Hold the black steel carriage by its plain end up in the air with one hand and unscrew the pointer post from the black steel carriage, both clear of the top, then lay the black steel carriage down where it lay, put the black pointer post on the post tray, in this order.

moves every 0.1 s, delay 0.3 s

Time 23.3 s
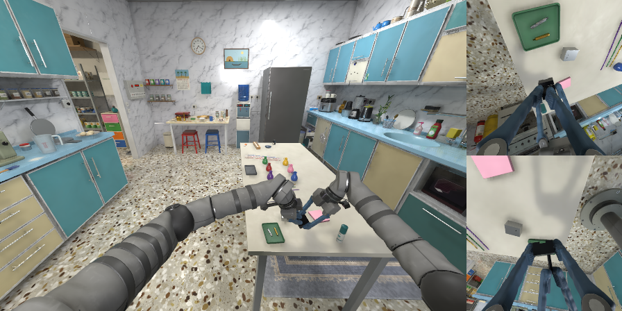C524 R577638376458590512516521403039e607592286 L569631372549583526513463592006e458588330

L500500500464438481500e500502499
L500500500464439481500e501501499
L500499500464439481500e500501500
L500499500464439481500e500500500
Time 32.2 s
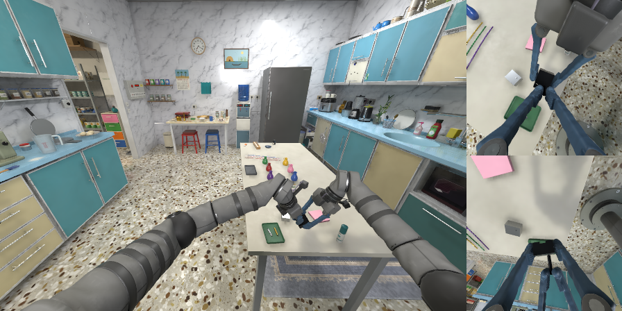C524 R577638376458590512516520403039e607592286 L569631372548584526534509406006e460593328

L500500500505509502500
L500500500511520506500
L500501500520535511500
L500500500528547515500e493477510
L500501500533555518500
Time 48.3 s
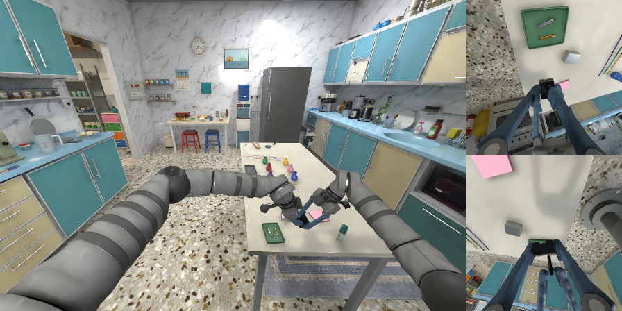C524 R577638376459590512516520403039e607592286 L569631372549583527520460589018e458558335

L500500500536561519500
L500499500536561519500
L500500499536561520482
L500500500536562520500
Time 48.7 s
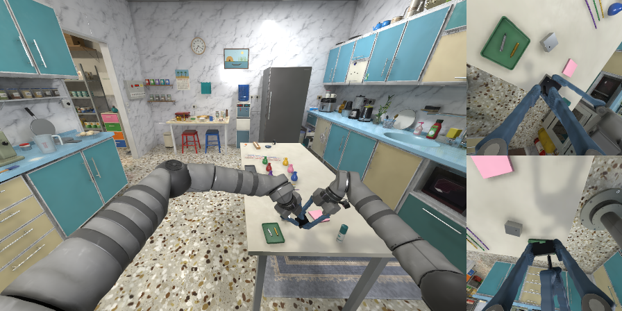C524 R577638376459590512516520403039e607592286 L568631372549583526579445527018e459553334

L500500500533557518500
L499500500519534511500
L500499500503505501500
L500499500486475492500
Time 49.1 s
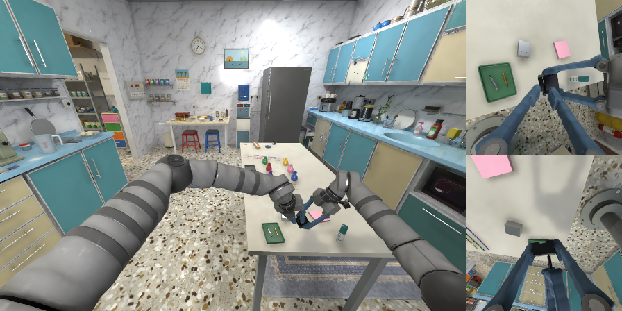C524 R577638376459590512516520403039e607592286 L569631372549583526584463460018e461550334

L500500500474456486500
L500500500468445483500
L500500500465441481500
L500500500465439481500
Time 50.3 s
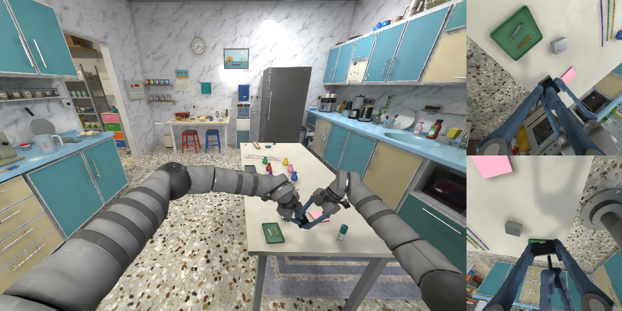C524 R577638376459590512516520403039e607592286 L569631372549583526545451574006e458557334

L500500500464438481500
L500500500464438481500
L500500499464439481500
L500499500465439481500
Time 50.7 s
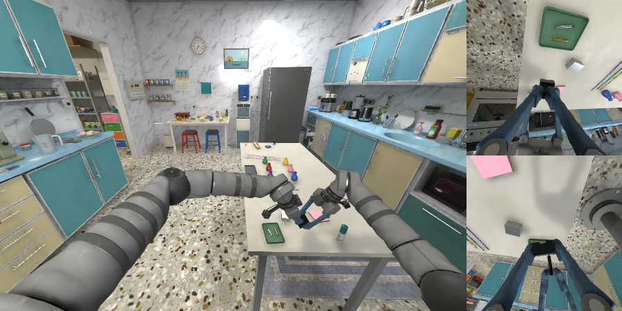C524 R577638376459590512516520403039e607592286 L569631372549583526478483596006e457561335

L500499499465439481500
L500499500465439481500
L500499500464439480500
L500499500464439480500
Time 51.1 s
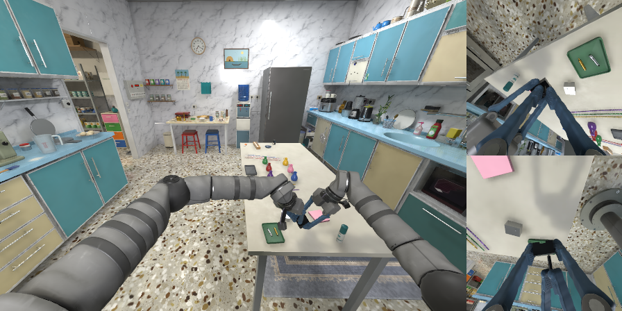C524 R577638376459590512516520403039e607592286 L568631372548583526420531551006e456569334

L500499500464439480500
L500499499464439481500
L500499499464439481500
L500499499464439481500
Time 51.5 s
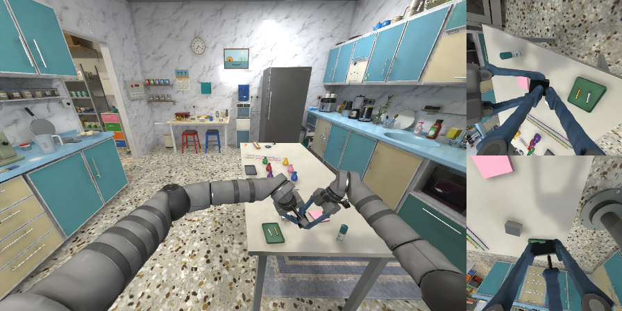C524 R577638376458590512516520403039e607592286 L568630372549583526417553486006e456574334

L500499499464439481500
L500499500464439481500
L499499500466442482500
L499499500475457487500
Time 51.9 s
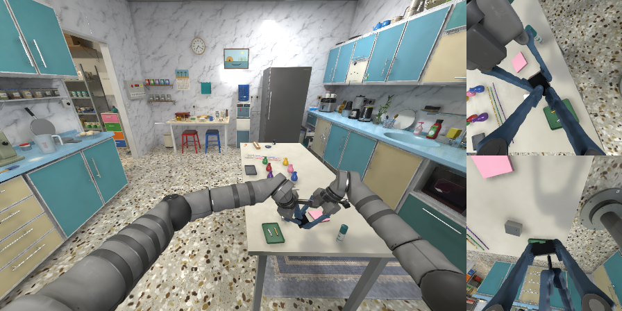C524 R577638376458590512516520403039e607592286 L568630372549583526461548421006e457582332

L499499500486475492500
hold
hold
hold
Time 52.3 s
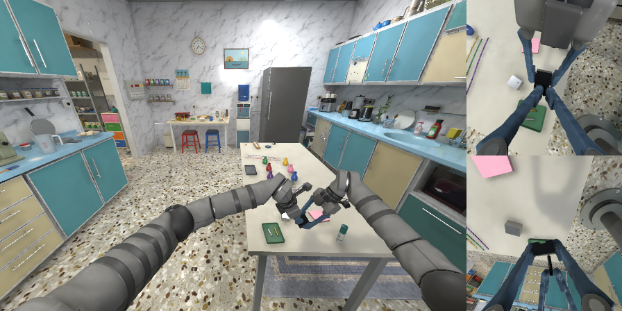C524 R577638376458590512516520403039e607592286 L568630372548584526524516404006e458589329

hold
L500499500500500500511
L501499500501502500500
L501500500505510503500
L501500499512520506500
L500500499521535511500
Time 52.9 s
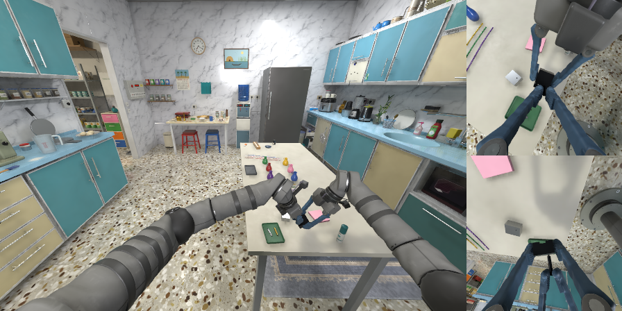C524 R577638376458590512516520403039e607592286 L568630372549583526533510406006e458591329

L499501499528547515500
L499500500533556518500
L499500500535559519500
L500500501535561519500
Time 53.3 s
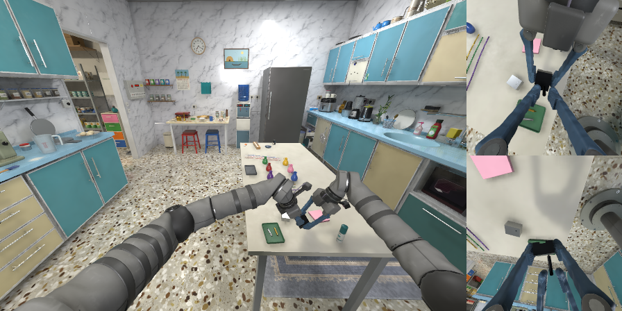C524 R577639376459590512516520403039e607592286 L569630372549583526509525404018e458587330

L500500500535561519500
L500500500535561519500
L499500500536561519500
L499500500536561519500
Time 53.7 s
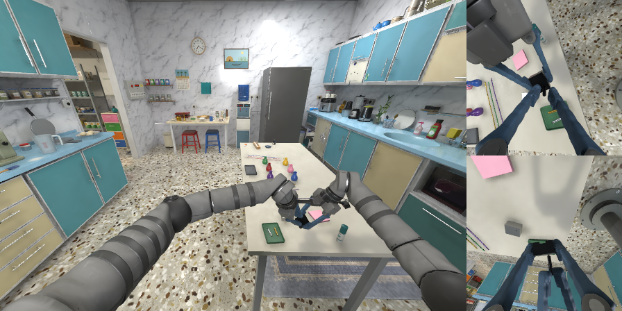C524 R577638376459590512516520403039e607592286 L569630372549583526446553434018e456579333

L499500500536561519500
L500500500536561520500
L500500500535562520500
L500500500535562520500
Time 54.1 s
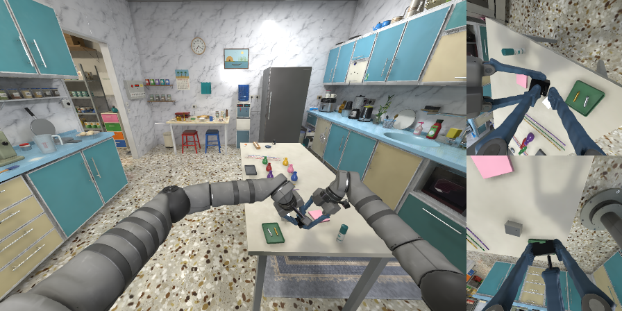C524 R577638376459590512516520403039e607592286 L569630372549583527415552496018e456574334

L499500500535562519500
L499500500536561519500
L500499500536561519500
L500499500536561519500
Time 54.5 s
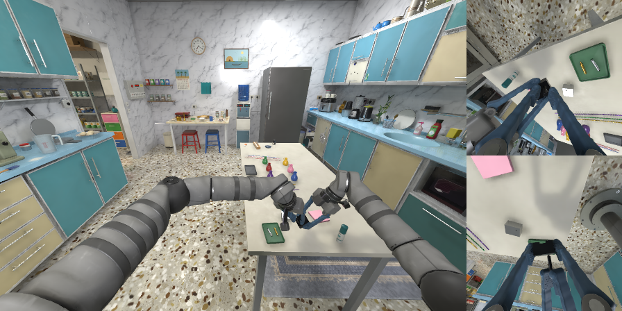C524 R577638376459590512516520403039e607592286 L569631372549583526434516573018e457565335

L500500500535561519500
L500500500536562519500
L500500500536562519500
L500500500536562520500
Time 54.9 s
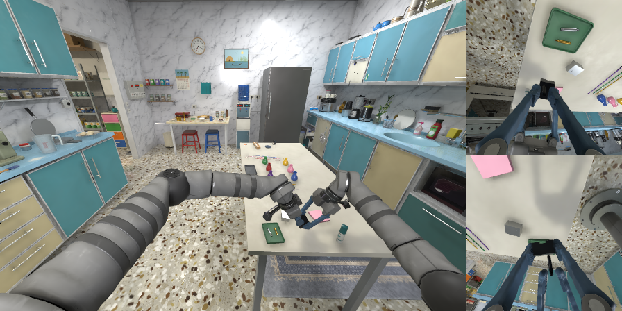C524 R577638376459590512516520403039e607592286 L568630372549583526486477596018e457561335

L499500500536561520500
L499500500536561520500
L499500500535561519500
L500499500535561519500
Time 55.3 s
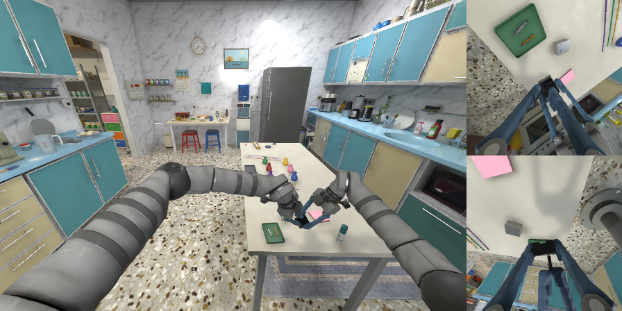C524 R577638376459590512516520403039e607592286 L569630372549583526560446559018e459554334

L500500500535561519482
L500500500536561519500
L500500500534557518500
L500500500520534511500
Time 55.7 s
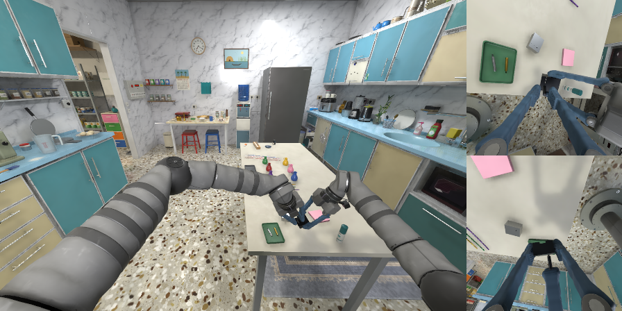C524 R577638376459590512516520403039e607592286 L568630372549583526587450496018e460551334

L500499500503505502500
L500499500485475493500
L500500500474456486500
L500500500468445483500
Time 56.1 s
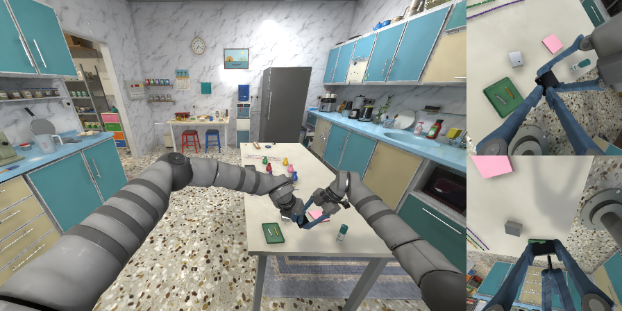C524 R577638376458590512516521403039e607592286 L568630372549583526570480432007e461548333

L500500500466441481500
L500500500465439481500
L500500500464439480500
L500500500464439480500e496511502
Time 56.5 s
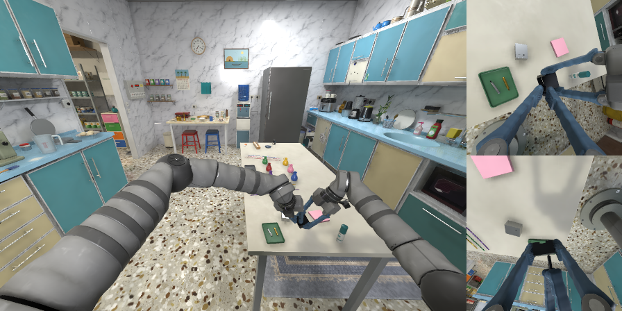C524 R577638376458590512516520403039e607592286 L568630372549583526586460468006e460550334

L500499500464439480500
L500499500464439481500
L500499500464439481500
L500500500464439481500
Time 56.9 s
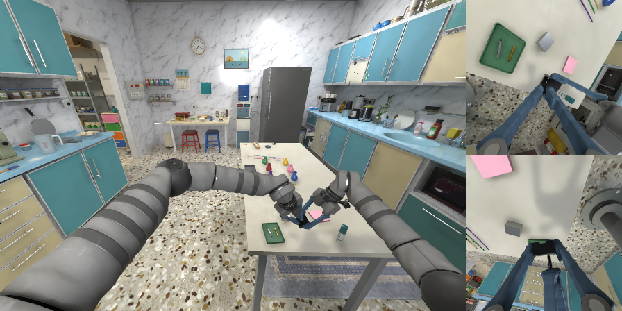C524 R577638376459590512516520403039e607592286 L568630372549583526572445543006e459554334

L500500500465439481500
L500500500465439481500
L500500500465439481500
L500500499464438480500
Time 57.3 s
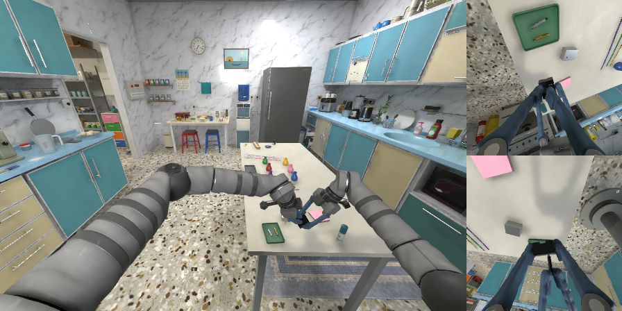C524 R577638376459590512516520403039e607592286 L568630372549583526505468595006e458559335

L500500499464438480500
L500500499464439480500
L500499500464439481500
L500499500464439481500
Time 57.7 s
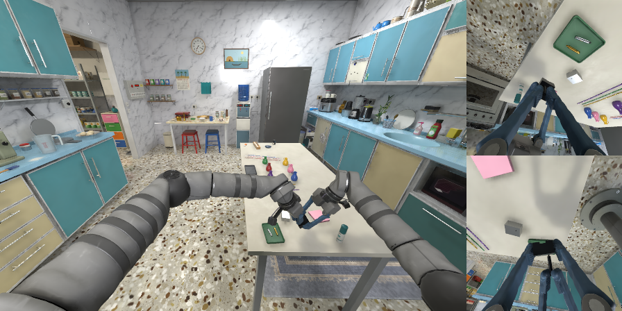C524 R577638376459590512516520403039e607592286 L568630372549583526441509580006e456565335

L500499500464439481500
L500499499464439481500
L500499499464439481500
L500499499464439481500
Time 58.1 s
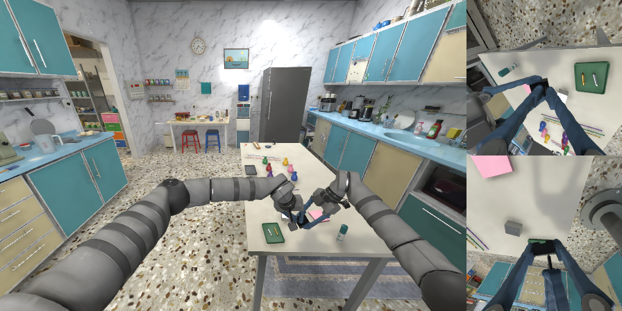C524 R577638376458590512516520403039e607592286 L568630372549583526413542526006e456570334

L500499499465439481500
L500499500465439481500
L500499500465439481500
L500499500464439480500
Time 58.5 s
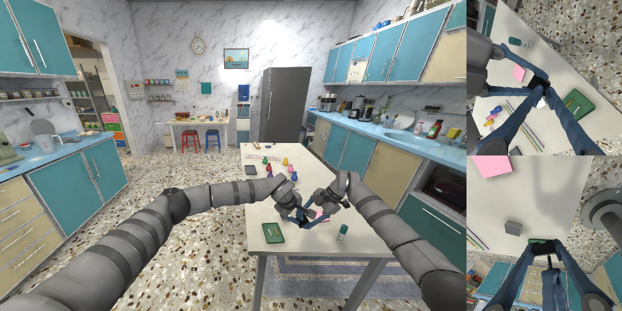C524 R577638376458590512516520403039e607592286 L568630372548584526438554443006e456579333

L500498499466442481500
L499499500475457486500
hold
L500499500494490497500
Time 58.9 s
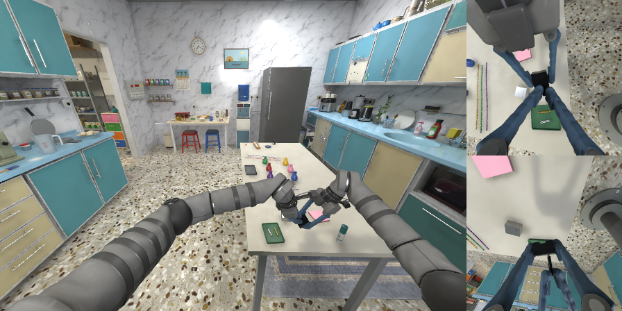C524 R577638376458590512516520403039e607592286 L568630372548584526493534406006e457585331

hold
hold
hold
L500499499500500500511
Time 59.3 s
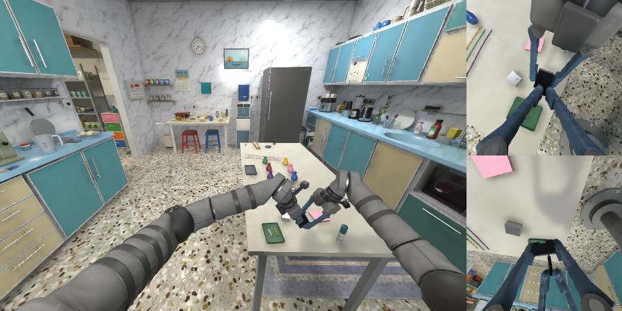C524 R577638376458590512516520403039e607592286 L568630372549583526531512406006e458590329

L500500499501502500500
L500500499506509503500
L500500500512520506500
L500501500520535511500
L500500500528547515500
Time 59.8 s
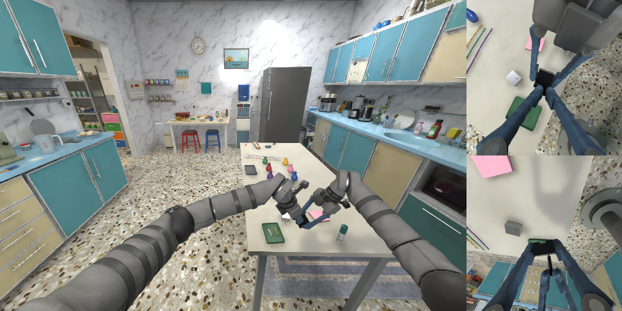C524 R577638376458590512516520403039e607592286 L568630372549583526531511406015e458589329

L500500500532556518500
L499500500535559519500
L499500500535561519500
L499500500535561519500
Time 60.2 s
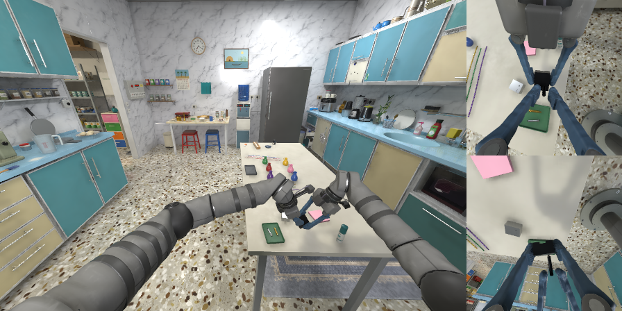C524 R577639376459590512516520403039e607592286 L569630372549583526500530405018e457586331

L500500500535561519500
L500500500536561519500
L500500500536561519500
L499500500536562519500
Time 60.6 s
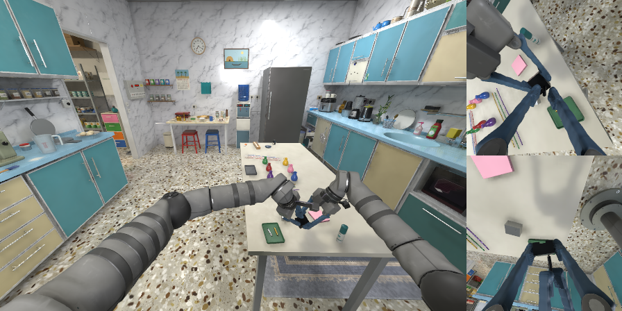C524 R577638376459590512516520403039e607592286 L568630372549583526432555451018e456577333

L499500500536561519500
L499500500535561519500
L500500500535561519500
L500499500536561520500
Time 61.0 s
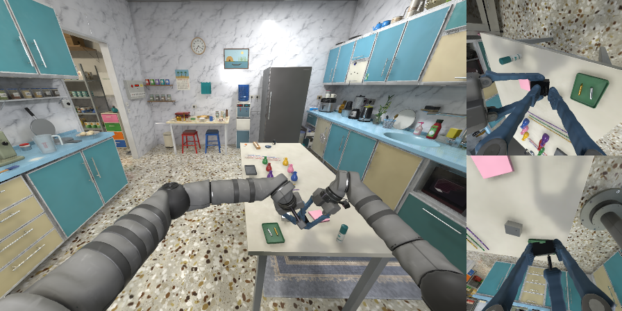C524 R577638376459590512516520403039e607592286 L569630371549583526413546517018e456571334

L500500500536561520500
L500500500536562519500
L500500500535562519500
L500500500535561519500
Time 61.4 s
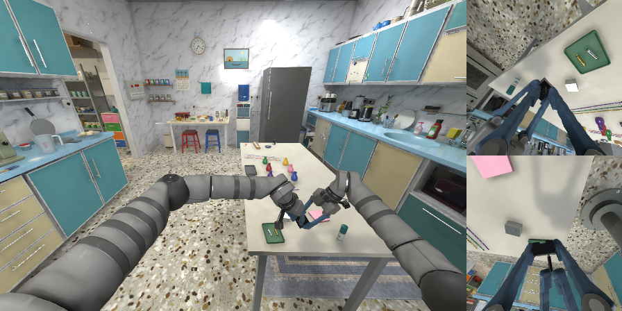C524 R577638376459590512516520403039e607592286 L568630372549583526441510580018e456565335

L500500500536561519500
L500499500536561519500
L499500500536561520500
L499499500536561520500
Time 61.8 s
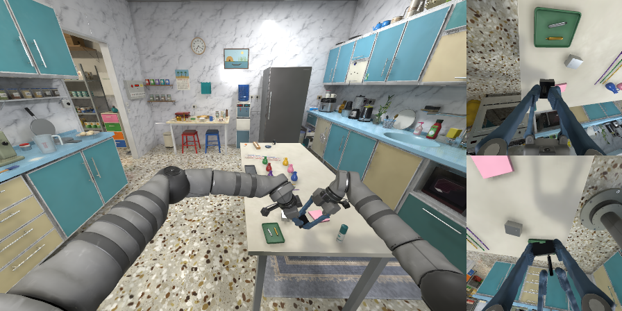C524 R577638376459590512516520403039e607592286 L568630372549583526514463592018e458557335

L500500500535561520500
L500500500535562519500
L500500500535562519500
L500500500536562519482
